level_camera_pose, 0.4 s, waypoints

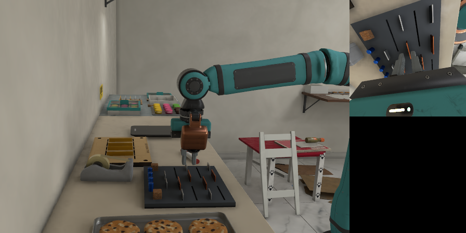R 51 335 986, -1 100 0, 100 1 8, 18. Base. Camera 404, 1 20 98, 100 -3 0
R513584497499600500600501508018 B500500500

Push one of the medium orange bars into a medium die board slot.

R513593496499600500600501509018
